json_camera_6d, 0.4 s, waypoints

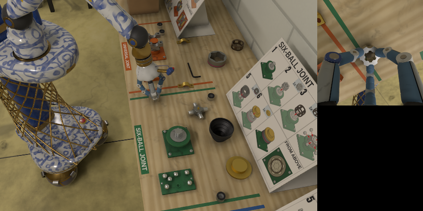R -18 -47 1122, 20 72 67, -76 55 -36, 29, tips 0 -23 146, 18 10 145, -20 12 146. Base. Camera 867, 0 -64 -77
{"arm": {"position": [-0.018, -0.047, 1.122], "rotation": [0.618, 0.433, -0.656, -0.759, 0.546, -0.355], "gripper": 0.029, "thumb": [0.000, -0.023, 0.146], "index": [0.018, 0.010, 0.145], "middle": [-0.020, 0.012, 0.146]}, "base": [0.000, 0.000, 0.000]}

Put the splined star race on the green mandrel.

{"arm": {"position": [-0.054, -0.110, 1.023], "rotation": [0.579, 0.349, -0.737, -0.752, 0.577, -0.318], "gripper": 0.014, "thumb": [0.000, -0.009, 0.140], "index": [0.001, 0.001, 0.136], "middle": [-0.001, -0.001, 0.135]}, "base": [0.000, 0.000, 0.000]}
